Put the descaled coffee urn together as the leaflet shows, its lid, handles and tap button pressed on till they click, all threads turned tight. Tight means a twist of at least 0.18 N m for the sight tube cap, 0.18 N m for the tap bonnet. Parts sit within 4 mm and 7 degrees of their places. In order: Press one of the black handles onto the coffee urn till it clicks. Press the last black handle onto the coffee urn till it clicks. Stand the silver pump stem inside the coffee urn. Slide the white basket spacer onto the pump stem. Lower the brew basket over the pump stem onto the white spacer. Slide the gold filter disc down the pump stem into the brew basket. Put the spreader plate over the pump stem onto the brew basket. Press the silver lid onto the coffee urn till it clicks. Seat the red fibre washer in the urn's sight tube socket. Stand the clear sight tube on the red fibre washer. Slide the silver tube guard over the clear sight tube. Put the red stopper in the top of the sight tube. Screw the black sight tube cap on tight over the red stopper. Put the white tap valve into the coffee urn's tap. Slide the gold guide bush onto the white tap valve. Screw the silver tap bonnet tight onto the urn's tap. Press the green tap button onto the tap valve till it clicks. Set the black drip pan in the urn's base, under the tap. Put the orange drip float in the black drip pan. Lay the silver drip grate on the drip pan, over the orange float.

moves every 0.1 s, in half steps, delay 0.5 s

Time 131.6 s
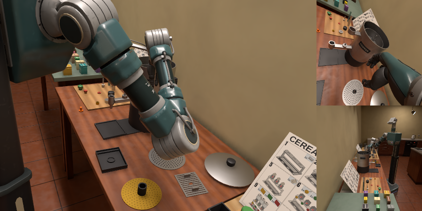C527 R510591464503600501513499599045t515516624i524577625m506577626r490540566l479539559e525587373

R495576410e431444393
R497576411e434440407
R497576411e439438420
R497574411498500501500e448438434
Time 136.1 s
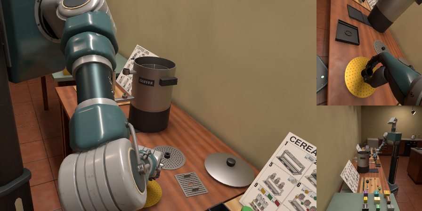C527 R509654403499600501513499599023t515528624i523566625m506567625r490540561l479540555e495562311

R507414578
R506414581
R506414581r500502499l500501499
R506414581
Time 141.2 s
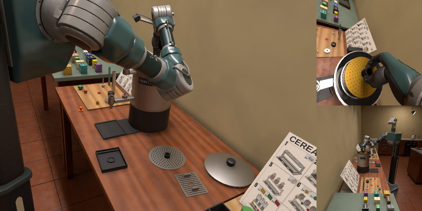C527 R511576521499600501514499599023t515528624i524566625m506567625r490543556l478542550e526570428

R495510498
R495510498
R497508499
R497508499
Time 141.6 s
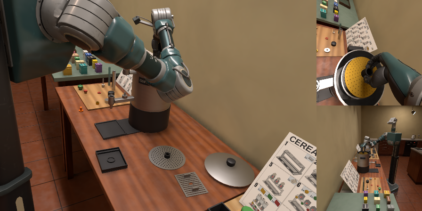C527 R511579521499600501514499599023t515528624i524566625m506567625r490543556l478542550e525571427

R497510499
R497510499
R497510499
R497510499
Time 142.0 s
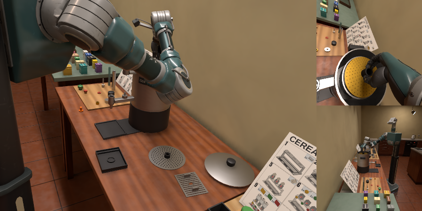C527 R511581521499600501514499599023t516528624i524566625m506567625r490543556l478542550e525572426

R497510499
R497508499
hold
hold
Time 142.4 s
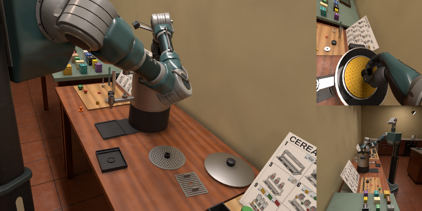C527 R511583521499600501514499599023t516528624i524566625m506567625r490543556l478542550e525573425

hold
R498508501502500499500
R498520501
R498530501
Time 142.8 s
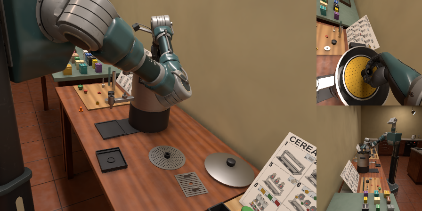C527 R511585521499600501513499599023t516528624i524566625m506567625r490543556l478542550e525574425

R496534501
R496536499
R496534499
R497526499
R497520499
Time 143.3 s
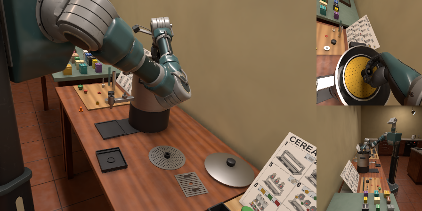C527 R511587521499600502514498599023t516528624i524566625m506567625r490543556l478542550e524575424

hold
hold
hold
Rt500510498i499495499m500495499
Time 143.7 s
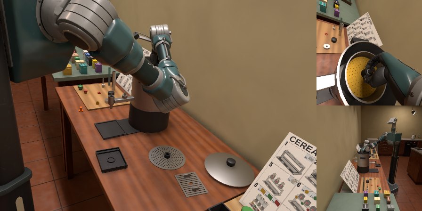C527 R511594521499600502513498599023t516528624i524566625m506567625r490543556l478542550e523578422

Rt500503499i500498499m500498499
Rt500499500i500501500m500501500
Rt500499500m500501500
Rt500499500i500502500m500502500
Rt500498500i500503500m500502500
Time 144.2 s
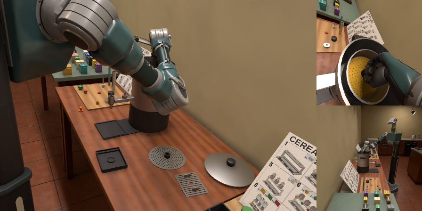C527 R511597521499600502513498599023t516528624i524566625m506567625r490543556l478542550e523579421

Rt500494500i500506500m500506500r500499501l500499501
Rt500491500i500508500m500508500r500499502l501497503
Ri500507500r500498506l500499504
Rr500499504l500499503
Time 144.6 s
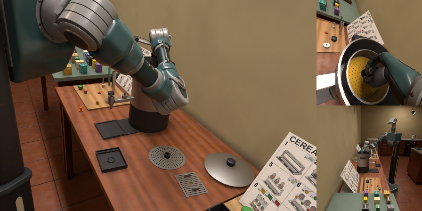C527 R511597521499600502513498599026t516526624i524567625m506568625r490543556l478542550e523579421

Rr500498504l500500506
Rr500498503
Rr500499503
hold
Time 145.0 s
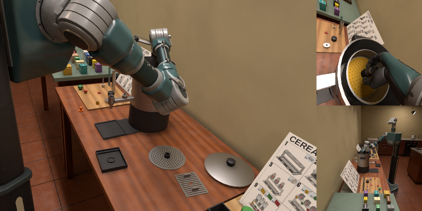C527 R511597521499600502513498599037t516521624i524573625m507574625r490542557l478540551e523579421

R497496499t499500500r500500502l501500501
R497480499r500500502
R497458499
R496434499r500501501
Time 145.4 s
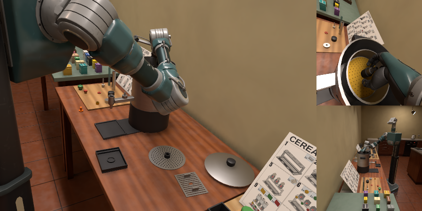C527 R511597521499600502513498599045t516517624i524577625m507577625r490540562l478539558e523579421

R495418498
R498410490
R506416475
R517444441
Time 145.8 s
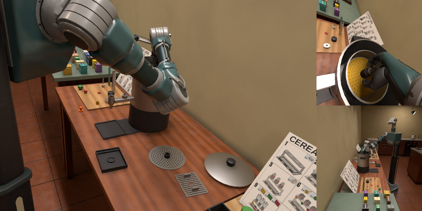C527 R511595521499600502514498599045t515516624i524577625m507577625r490539565l479539559e523578421

R527476411
R533496392
R534498390
R532500390
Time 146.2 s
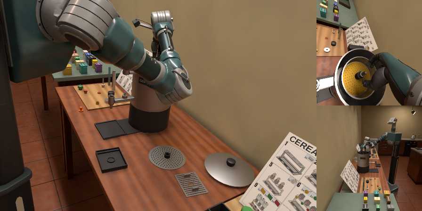C527 R511579520499600502514498599045t515517624i524577625m507577625r490540566l479539560e525573426

R531506393
R529524400
R528546407497500499500
R524570419
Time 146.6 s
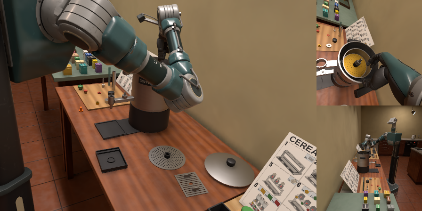C527 R517573502499600502514498599045t515517624i524577625m507577625r490540566l479539560e532572415

R520586433
R516598445498500501500
R513602455
R511606460
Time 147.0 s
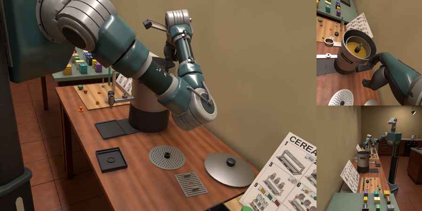C527 R524576481500600502513498599045t515517624i524577625m507577625r490540566l479539560e538574393

R508608465497502499500
R507608468
R506608470499500498500
R507608472
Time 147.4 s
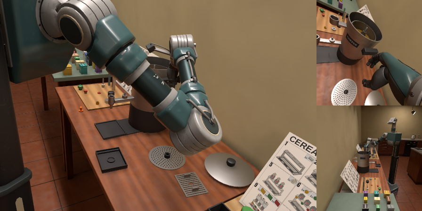C527 R528594468499600501513499599045t515517624i524577625m507577625r490540566l479539560e536576370

R506608475
R504604477
R503598480
R503584484
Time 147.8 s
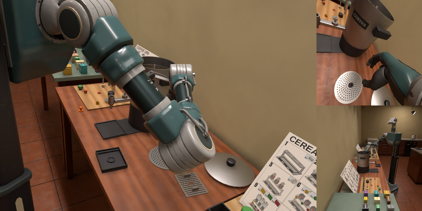C527 R531616461499600500514500599045t515517624i524577625m507577625r490540566l479539560e530578357

R502570487
R501550491
R499536496
R497518499
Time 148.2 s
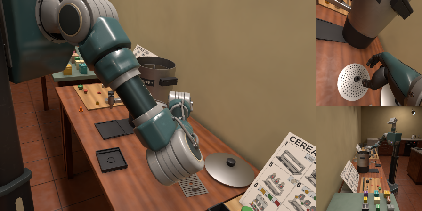C527 R532635457500600500513500599045t515517624i524577625m507577625r490540566l479539560e524582351

R498506501
hold
hold
hold
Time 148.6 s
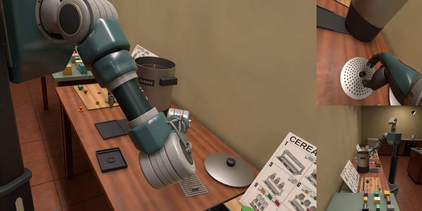C527 R534651454500600500513500599045t515517624i524577625m507577625r490540566l479539560e520585351

hold
R498516501499500498500t500502500i500498500m500498500
R499532503t501505500
R498538501t500502500
R498530501t500506499i500498500m500498500
R497518499t500499500i500500501m500499500
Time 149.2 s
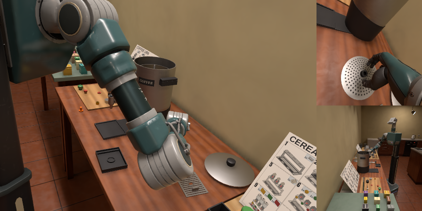C527 R534653454500600500513500599045t515517624i524577625m507577625r490540566l479539560e519586351

R497506499
Rm500501500
hold
Rt500502500i500495499m500498500
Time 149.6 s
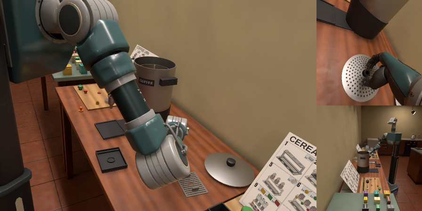C527 R534659455500600500513500599040t515520624i524575625m507575625r490540566l479539560e518587353

Rt500508500i500490499m500492500
Rt500512500i500487499m500489500
Rt500511500i500495500m500489500
Rt500504500i500496500m500495500
Rt500499500i499500500m500501500
Rt501508497i499495499m500497498r500500499l500500499
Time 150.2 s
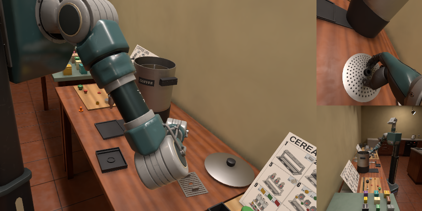C527 R534661455500600500514500599040t515519624i524574626m507575625r490540566l479539560e517588354

Rt502517495i499492498m499493497r500500497l500500497
R497496499t502522492i499490497m499490496
R498478501t502520493r500500497
R496456501t502521493i498488496m500490496r500500497l501501498e507490491
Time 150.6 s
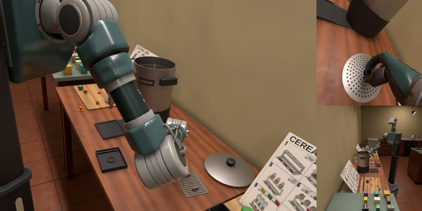C527 R534660455500600500514500599022t515528625i524564625m507565625r490540566l479539560e517588354

R492432503t502520493l501501498e510484488
R486416503r500500497l501501498e514482486
R479402508r500500497l500500498
R476398509
R474392510r500501497l500500498
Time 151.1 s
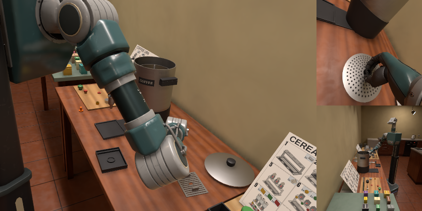C527 R534658455500600500514500599017t515532623i524564625m506564625r490540563l479539557e518588353

R472390510
R470388511
R468390512498498501500r499501499l500501499
R469390514
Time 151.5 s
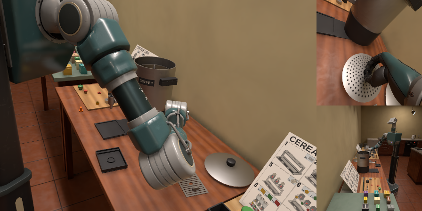C527 R531641456501600500513500599017t515531624i524564625m506563624r490540559l479540554e520585350

R468390516
R466390519r500502499l500501499
R465392521
R465394528
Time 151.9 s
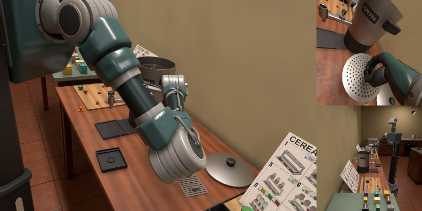C527 R526621457501600500513500599017t515531624i524564625m506563624r490541557l479540552e525581351

R462396535
R460404549
R458414560
R458438577
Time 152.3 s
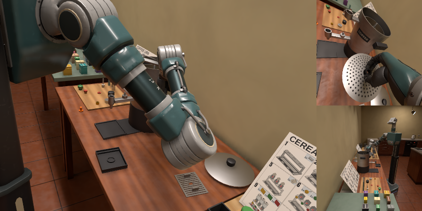C527 R519596461501600499513501599017t515531624i524564625m506563624r490542556l478542551e531578360

R457462592
R466482604
R476492609
R492498612
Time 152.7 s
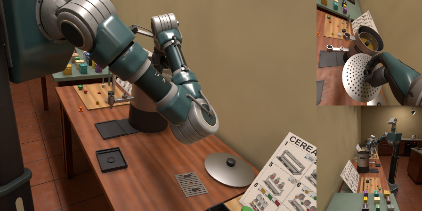C527 R512577469501600499513501599017t515531624i524564625m506563624r490543556l478542551e537577382

R505500611
R517500605
R522502596
R524512578
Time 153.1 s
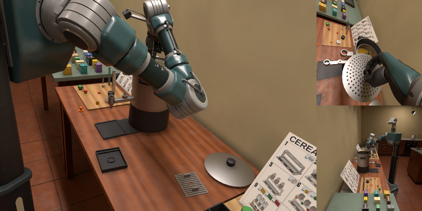C527 R505570488501600498513501599017t515531624i524564625m506563624r490543556l478542551e534574408

R519524559
R512530532t501520493m499491497
R505528513
R501520502
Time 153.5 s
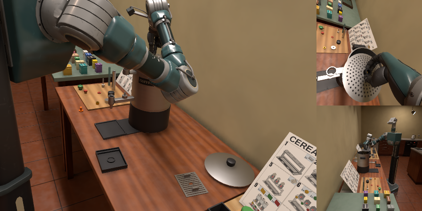C527 R506570508501600498513502599017t515531624i524564625m506563624r490543556l478542551e529569424

hold
R497502499
hold
hold
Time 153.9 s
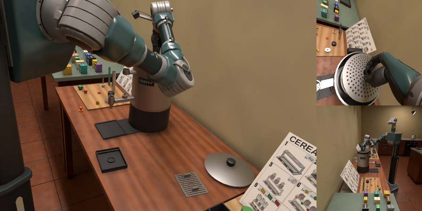C527 R510574521500600499513501599017t515531624i524564625m506563625r490543556l478542551e526567430

hold
R497500499502500499500
R497504497504500499500
R499510496504500499500
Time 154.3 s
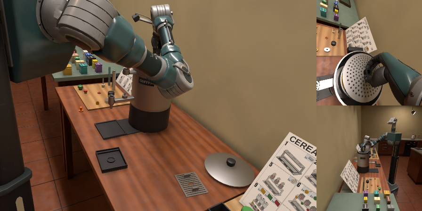C527 R511576522501600499513501599017t514531624i524564625m505563625r490543556l478542551e526569429

R499512496504500499500
R497512497504500499500
R497510497
R497510499
R497510499
R496510499
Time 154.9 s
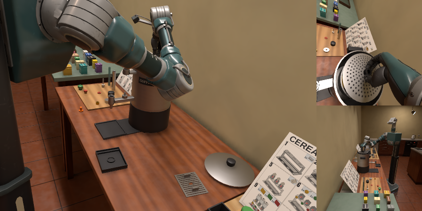C527 R511577521501600501513499599017t514531624i524564625m505563625r490543556l478542551e526570428

R496510499
R497510499
R497510499
R497510499
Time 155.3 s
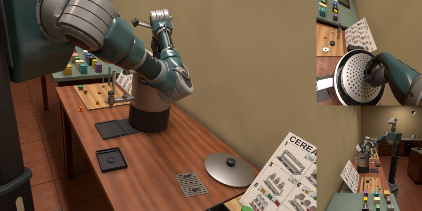C527 R511580521502600503513497599017t514531624i524564625m505563625r490543556l478542551e526572426

R496510499
R497510499
R497510499
R497510499
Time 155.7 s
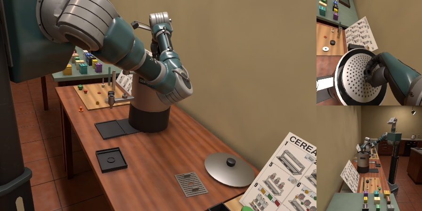C527 R511582521502600503513497599017t514531624i524564625m505563625r490543556l478542551e525573425

R497510499
R497508499t502519494i498487496
hold
hold
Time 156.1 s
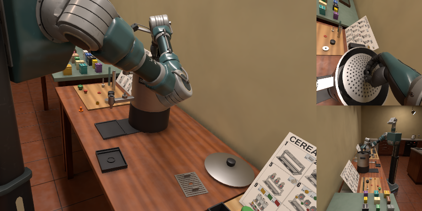C527 R511585521502600503513497599017t514531624i524564625m505563625r490543556l478542551e525574424

Rt501511497i499493498m500495498
Rt500501500i500499500m500499500
Rt500499500i500501500m500501500
Rt500499500i500502500m500502500
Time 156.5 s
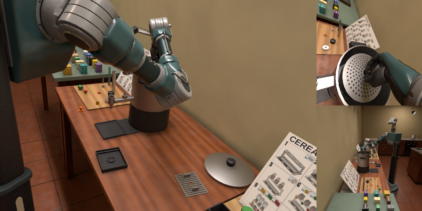C527 R511587521501600503513497599017t514531624i524563625m505563625r490543556l478542551e525575424

Rt500499500i500503500m500503500
Rt500498500i500503500m500503500
Rt500491500i500508500m500508500r500499502l500499501
Rt501483500i500512500m500513500r500498506l501498505
Rt501480500i500511500r500499505l500498503
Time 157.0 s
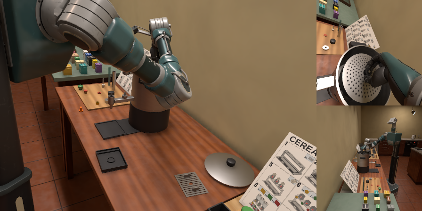C527 R511587521502600503513497599020t514529624i524565625m505565625r490543556l478542551e525575424

Rt501483500i500508500m501507500r500499503l501498505
Rt501488499r500498504l500500503
Ri500501500
Rt500498500l500500502
Rt500501501r500500502
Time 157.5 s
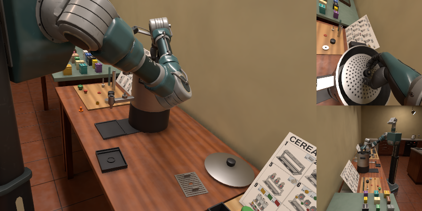C527 R511587521501600503513497599040t515520624i524575626m506575625r490541559l478541554e525575424

R496490499t500503501
R497470499t500505501r500501501l501500501
R502446495t499506500r500501501
R512430485t499506500
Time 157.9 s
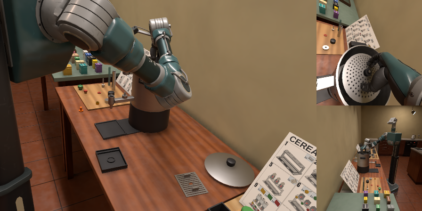C527 R511587521501600503513497599059t516505623i524580625m506579625r490539564l478540557e525575424

R531434467
R557452447
R574478430t500501500
R583502423498500501500
